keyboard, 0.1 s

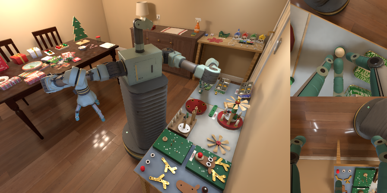R -321 565 549, 0 100 0, 91 0 42, 142, tips 0 -82 147, 71 41 147, -71 41 147. L 461 795 1021, -11 99 1, -30 -4 95, 22, tips 0 26 147, 12 -16 156, 10 5 127. Base. Camera 849, -4 64 76, 100 6 0

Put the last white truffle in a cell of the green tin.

L> a1 f5
